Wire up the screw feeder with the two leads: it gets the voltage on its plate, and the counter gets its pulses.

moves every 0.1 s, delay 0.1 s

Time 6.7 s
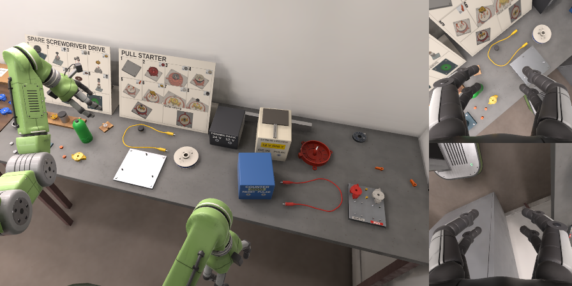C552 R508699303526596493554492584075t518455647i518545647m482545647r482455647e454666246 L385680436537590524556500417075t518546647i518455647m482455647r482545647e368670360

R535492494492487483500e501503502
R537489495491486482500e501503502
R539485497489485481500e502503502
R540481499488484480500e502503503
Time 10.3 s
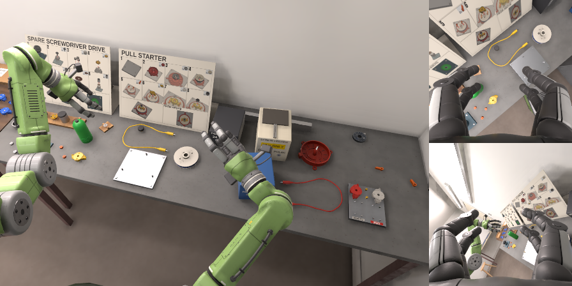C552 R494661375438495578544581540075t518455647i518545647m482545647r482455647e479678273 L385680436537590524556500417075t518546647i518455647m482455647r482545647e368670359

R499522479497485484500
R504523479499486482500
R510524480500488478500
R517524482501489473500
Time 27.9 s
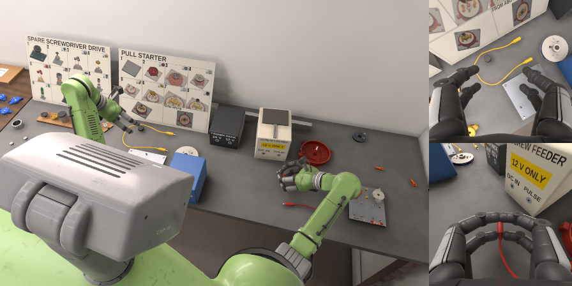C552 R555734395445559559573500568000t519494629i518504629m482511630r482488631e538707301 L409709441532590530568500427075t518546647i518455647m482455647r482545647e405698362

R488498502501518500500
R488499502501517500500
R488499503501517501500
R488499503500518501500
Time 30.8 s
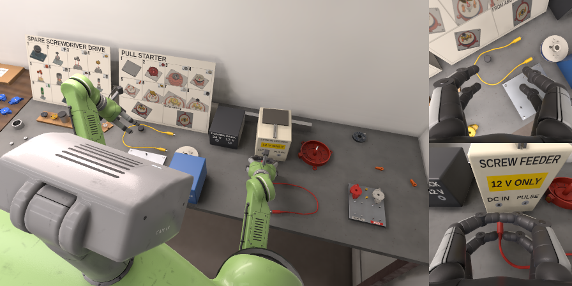C552 R539734407518558579598500478000t519494629i518504629m482511630r482488631e513715285 L409709441532590530568500427075t518546647i518455647m482455647r482545647e405698363

R504498514500495500500
R503499510500497500500
R502499507
R501499504
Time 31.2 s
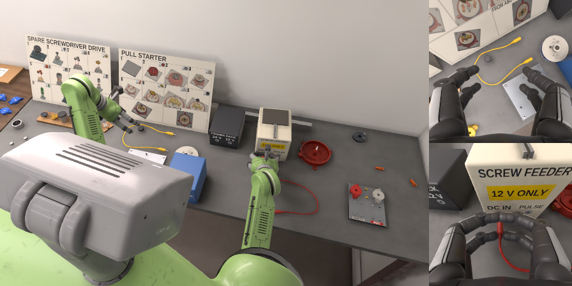C552 R541733414513558580599500484000t519494629i518504629m482511630r482488631e515714290 L409709441532590530568500427075t518546647i518455647m482455647r482545647e405698363

R501499502
R501499501
R501499501
hold
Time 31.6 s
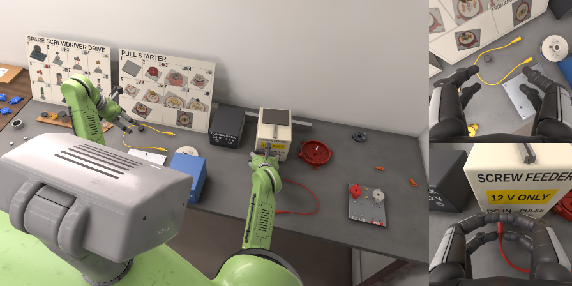C552 R541733414513558580599500484000t519494629i518504629m482511630r482488630e515714291 L409709441532590530568500427075t518546647i518455647m482455647r482545647e405698363

hold
R501499503500501500500
R502498507500502500500
R502497509501503500500
R502497510
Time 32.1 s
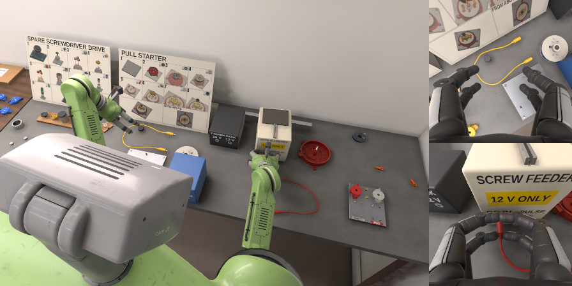C552 R541733415514559580598500483000t519494629i518504629m482511630r482488630e515713293 L409708441532590530568500427075t518546647i518455647m482455647r482545647e405698363

R502497508
R502497505501501500500r500527481
R501498502
R501499498
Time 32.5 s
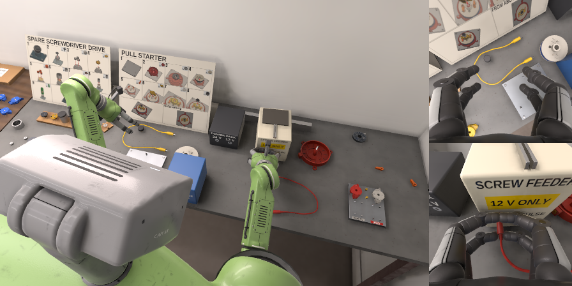C552 R541733416516559579598500481000t519494629i518504629m482511630r482488630e515713293 L409708441532590530568500427075t518546647i518455647m482455647r482545647e405698363

R501500497
R500500497m500473479
R500500497
hold
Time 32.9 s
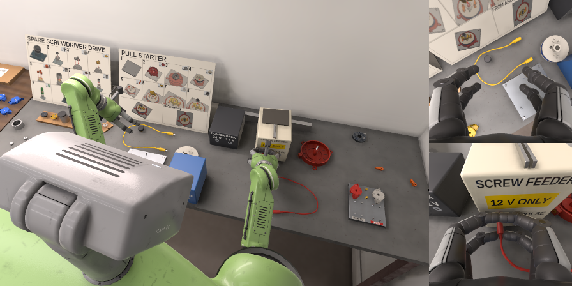C552 R541733416516558580598500481000t519494629i518504629m482511631r482488630e515714292 L409709441532590530568500427075t518546647i518455647m482455647r482545647e405698363

hold
Rt499513489i500479482m500476481r500524482
Rt499502496i500493492m500488490r500512491
Rt500490500i500510500m500504498r500497498
Rt500485503i500517502m500510500r500491500
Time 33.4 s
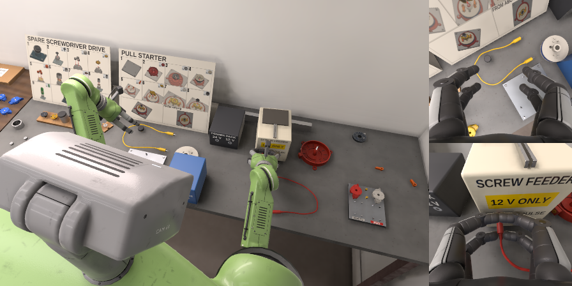C552 R541733416516558580598500481000t518492628i518504628m482511630r482488630e515714292 L409709441532590530568500427075t518546647i518455647m482455647r482545647e405698362

Rm500512500r500489501
Rt500493501i500511502m500509501r500491502
Rm500503501r500497501
hold
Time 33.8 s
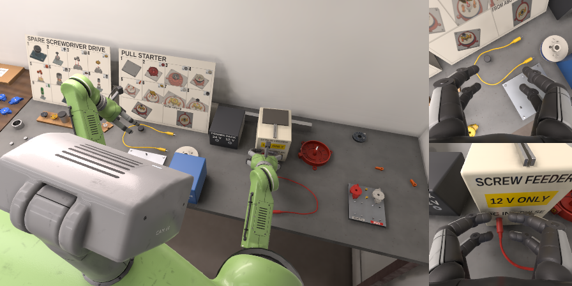C552 R541733416516558580598500481025t518479630i518521631m482522631r482478631e515714292 L409709441532590530568500427075t518546647i518455647m482455647r482545647e405698362

hold
hold
R500494494500498500500
R500485487500495500500
R501485481500491501500t500496501i500504500m500504500r500496500
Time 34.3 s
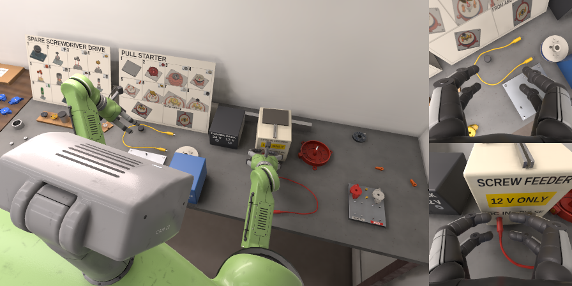C552 R541731413513558580599500484026t518479630i518521631m482521631r482479631e515714290 L409709441532590530568500427075t518546647i518455647m482455647r482545647e405698362

R502492479500487501500
R504499476500484500500t500496500
R505503471500481500500
R506504470500480500500
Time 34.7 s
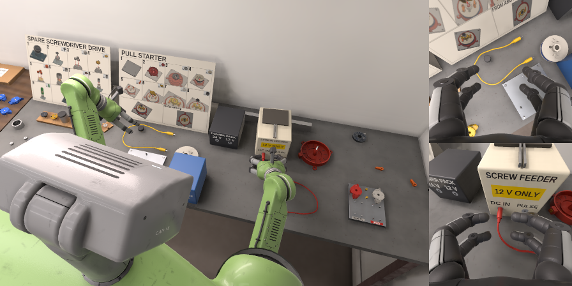C552 R542730401492558581599500510034t518475631i518525631m482525631r482475631e516714284 L409709441532590530568500427075t518546647i518455647m482455647r482545647e405698363

R506502473500481500500
R506501475500481500500
R507501474500480501500
R508500473500480501500
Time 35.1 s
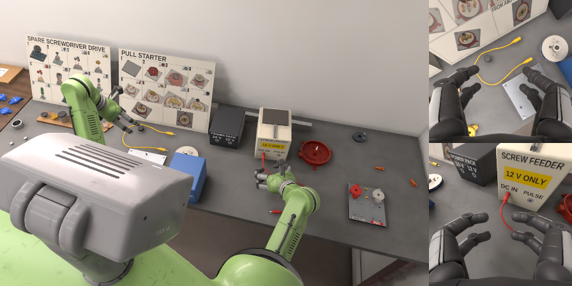C552 R543730391472558577594500534034t518475630i518525631m482525631r482475631e518714282 L409709441532590530568500427075t518546647i518455647m482455647r482545647e405698363

R508500473499480500500
R508499473499480500500
R507499472499480500500
R507500472499481500500
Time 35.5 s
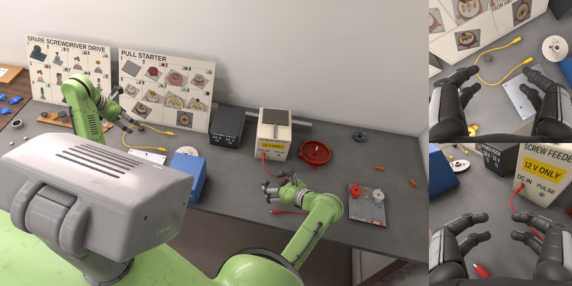C552 R546730378450559563578499562034t518475630i518525631m482525631r482475631e523711284 L409709441532590530568500427075t518546647i518455647m482455647r482545647e405698363

R508500473500480500500
R507500475500480500500
R507500477499480500500
R507503480499481500500
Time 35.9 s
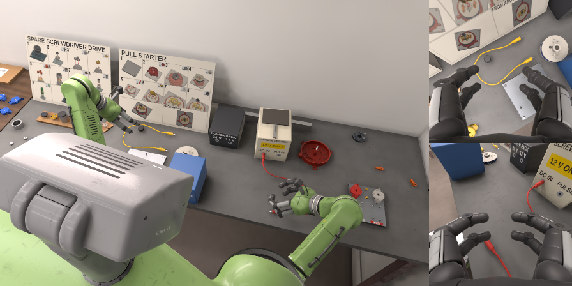C552 R548730368436559549560499580034t518475630i518525631m482525631r482475631e530707288 L409708441532590530568500427075t518546647i518455647m482455647r482545647e405698363

R509507482499482500500
R507511487499486500500
R502514493499490500500
R498513497499494500500
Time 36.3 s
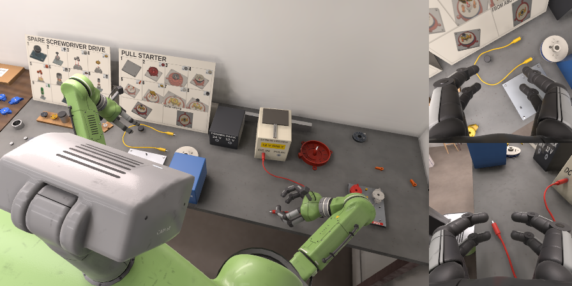C552 R550735363427559534542500591034t518475630i518525631m482525631r482475631e536702292 L409708441532590530568500427075t518546647i518455647m482455647r482545647e405698363

R498506499
R499501499
R499500499
hold
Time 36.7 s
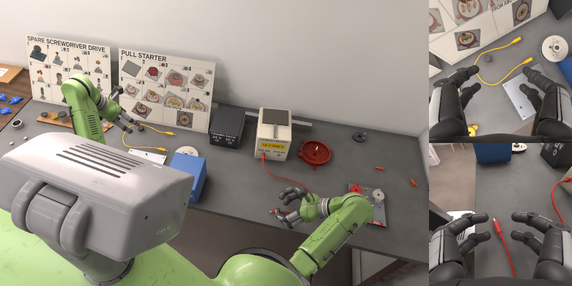C552 R549737363426559532540500592034t518475630i518525631m482525631r482475631e536702293 L409709441532590530568500427075t518546647i518455647m482455647r482545647e405698362

hold
hold
R497504500501498500500t500503500i500498499m500498499r500502499
R493509500501497500500t500506498i500492497m500492497r500508497e499499502
R494510500t500503500i500498500m500497500r500502500
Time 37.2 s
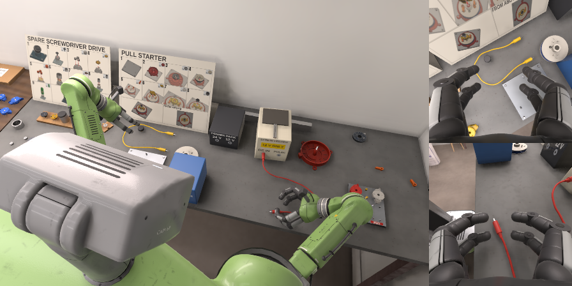C552 R548738363425559531539500592032t518476630i518524630m482524631r482476630e536703293 L409709441532590530568500427075t518546647i518455647m482455647r482545647e405698362

R497508500500499500500t500503499i500495498m500495498r500505498
R499507499t500509497i500487494m500486494r500514494
R499506499t500501501i500499501m500499501r500501501
Rt500503499i500493498m500493498r500507498
